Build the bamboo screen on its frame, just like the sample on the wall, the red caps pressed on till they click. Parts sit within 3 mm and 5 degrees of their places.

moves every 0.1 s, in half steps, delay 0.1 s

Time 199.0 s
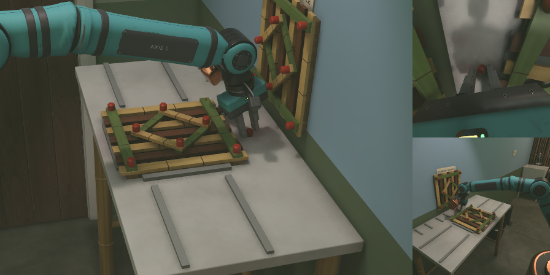C531 R533714605523596515420527446026

hold
R497498501500500500474
hold
hold
hold
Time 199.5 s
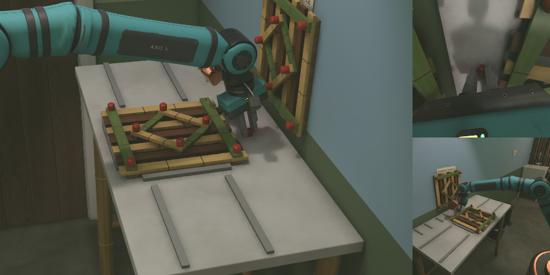C531 R533713605523596515420527446018

R498492499
R493476496
R488450493
R479422488
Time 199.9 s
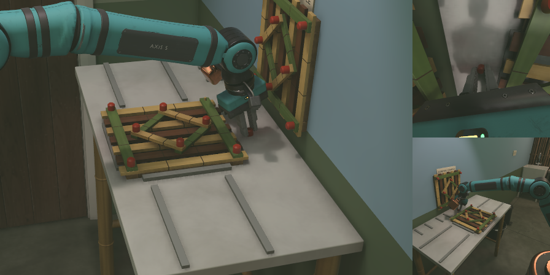C531 R533713605522596515420527446017

R465410501496500502500
R448416530492500509500
R433440565488500516500
R424468590486500520500
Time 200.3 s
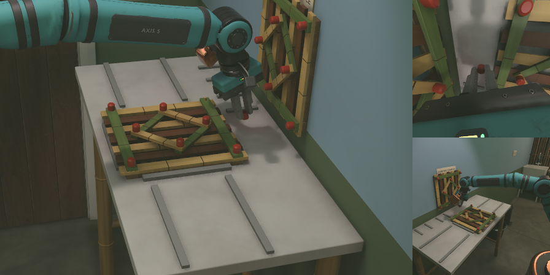C531 R528699605521597514420525446017

R419486601485500522500
R419498606485500522500
R428504599486500520500
R437508586490500517500
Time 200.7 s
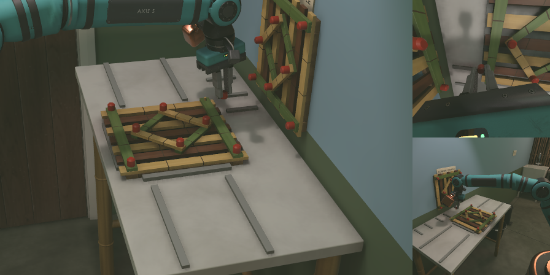C531 R516696621509599506418511444017

R453512563493500512500
R469514538495500509500
R482512520
hold
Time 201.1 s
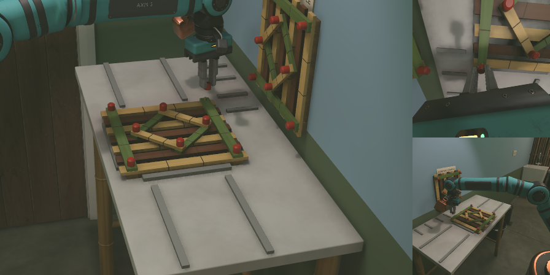C531 R507698633501600500417501444017

hold
R498498499
hold
hold
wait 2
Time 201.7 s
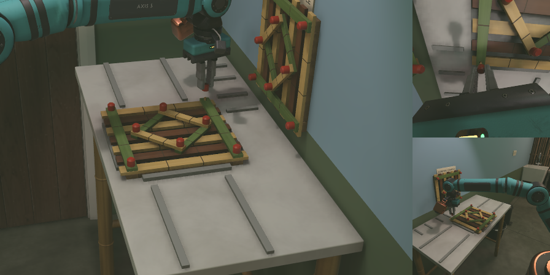C531 R506699635500600500417500444017

R499496497
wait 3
R500504500502500501500
R500512500
R500520500
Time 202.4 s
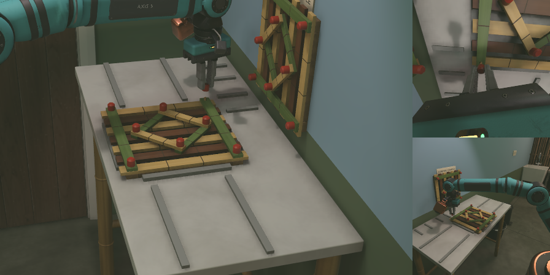C531 R506699634500600500417500444017

R498522499
R498522499
R498520499
R498518499
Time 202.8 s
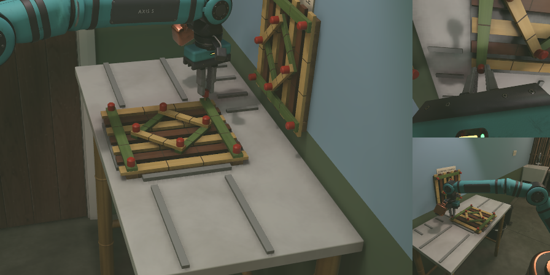C531 R506704635500600500417500444017

R498516499
R499514497
R499512497
R499514497
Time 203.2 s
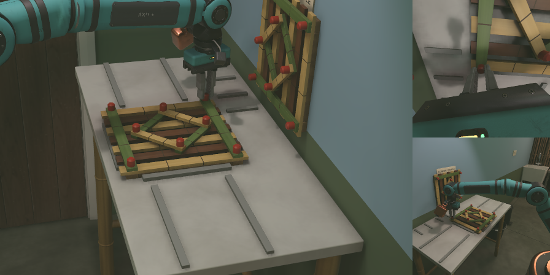C531 R506706635500600501417500444017

hold
R499506497
R498502499
R499500497
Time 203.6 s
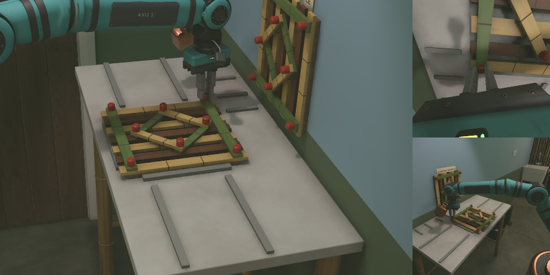C531 R506706635500600501417500444016

R499500497500500500500
hold
hold
R498496499
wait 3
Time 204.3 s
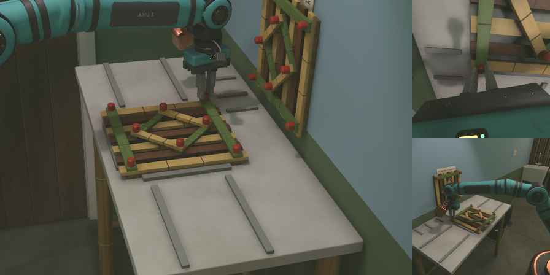C531 R506706635500600501417500444016

R498496499500500500540
R498496499500500500540
R498498499500500500540
hold
hold
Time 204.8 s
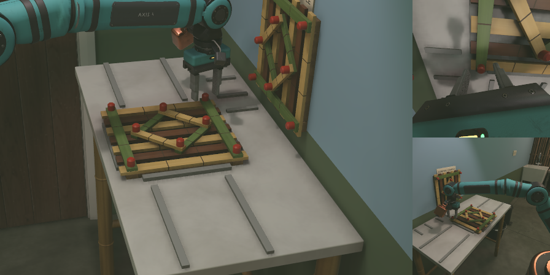C531 R506706635500600501417500444060

hold
R499490497
R499474497
R498450496
R494422499
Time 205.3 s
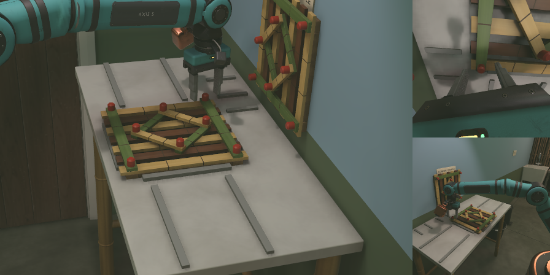C531 R506705634500600501417500444060

R482402499
R459388500
R430396502
R399424505
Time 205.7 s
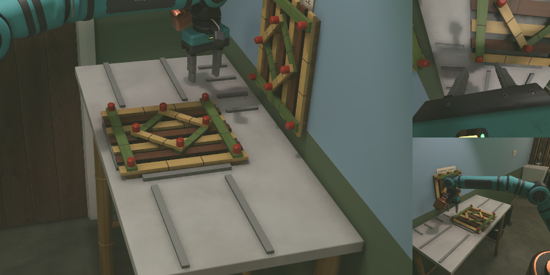C531 R504691634500600501417500444060

R376454508
R364480508
R358490507
R356496506500500500500
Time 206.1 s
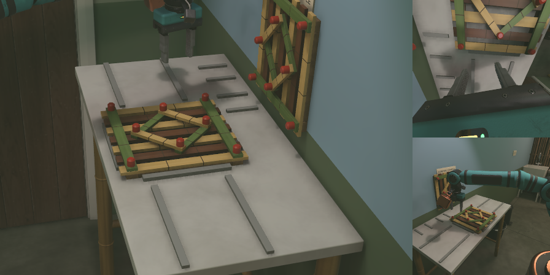C531 R485681636500600501417500444060

R364498505
R382498505
R408498503
R436498503
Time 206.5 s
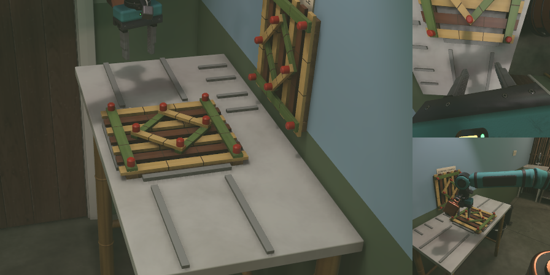C531 R462681637501600500417501444060

R461498501
hold
hold
hold
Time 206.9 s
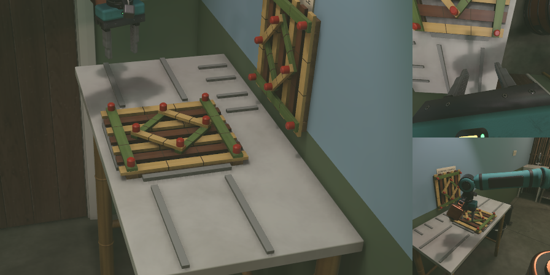C531 R453681638500600500417500444060

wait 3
R498496496498500499500
hold
hold
R498498499
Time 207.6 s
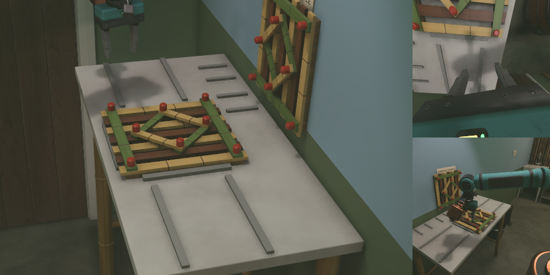C531 R453681638500600500417500444060

hold
hold
hold
hold
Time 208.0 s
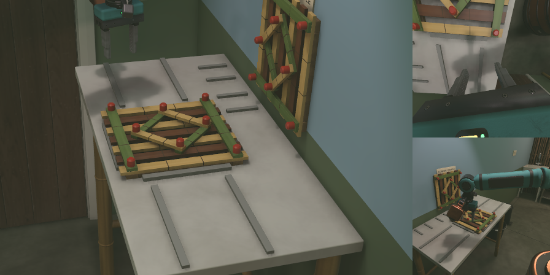C531 R453681638500600500417500444060

hold
hold
hold
hold
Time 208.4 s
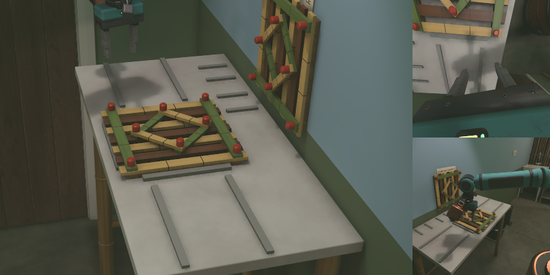C531 R453681638500600500417500444060

done
